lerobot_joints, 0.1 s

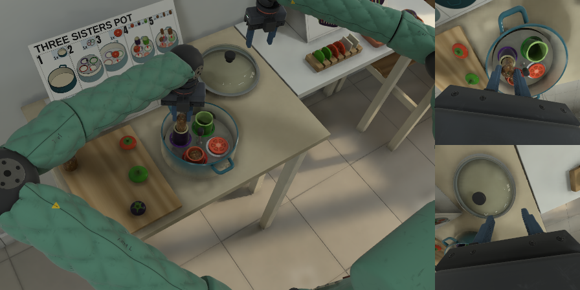R joints 105 25 -96 79 -77 93 -127, 894 -56 962, 0 0 -100, 2 -100 0, 58. L joints -47 133 52 115 113 -75 41, 687 237 932, 0 0 -100, -25 -97 0, 27. Torso joints 460. Base. Camera -20 449 1917, 50 -24 -83, -28 -95 10
{"right_j1.pos": 105.5, "right_j2.pos": 24.9, "right_j3.pos": -95.9, "right_j4.pos": 78.9, "right_j5.pos": -76.8, "right_j6.pos": 93.2, "right_j7.pos": -127.3, "right_grip.pos": 53, "left_j1.pos": -47.2, "left_j2.pos": 132.9, "left_j3.pos": 52.2, "left_j4.pos": 115.2, "left_j5.pos": 113.3, "left_j6.pos": -75.1, "left_j7.pos": 41.0, "left_grip.pos": 24, "t1.pos": 459.7, "forward.pos": 0.0, "left.pos": 0.0, "turn_left.pos": 0.0}

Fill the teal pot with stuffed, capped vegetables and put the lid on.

{"right_j1.pos": 105.5, "right_j2.pos": 25.0, "right_j3.pos": -95.9, "right_j4.pos": 79.0, "right_j5.pos": -76.8, "right_j6.pos": 93.2, "right_j7.pos": -127.3, "right_grip.pos": 53, "left_j1.pos": -48.4, "left_j2.pos": 133.0, "left_j3.pos": 51.0, "left_j4.pos": 116.0, "left_j5.pos": 111.8, "left_j6.pos": -73.1, "left_j7.pos": 41.7, "left_grip.pos": 23, "t1.pos": 459.7, "forward.pos": 0.0, "left.pos": 0.0, "turn_left.pos": 0.0}
